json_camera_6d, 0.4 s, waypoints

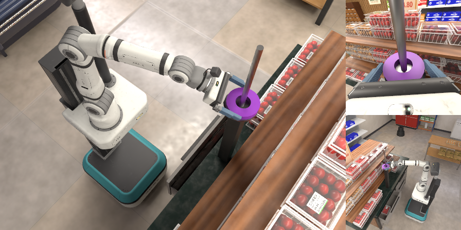R 223 -44 1072, 88 44 20, -33 85 -42, 110. Camera 2032, -3 -44 -90
{"arm": {"position": [0.223, -0.044, 1.072], "rotation": [0.352, -0.298, -0.887, -0.331, 0.847, -0.416], "gripper": 0.110}}

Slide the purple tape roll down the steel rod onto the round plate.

{"arm": {"position": [0.169, -0.061, 1.086], "rotation": [0.359, -0.271, -0.893, -0.330, 0.858, -0.393], "gripper": 0.110}}
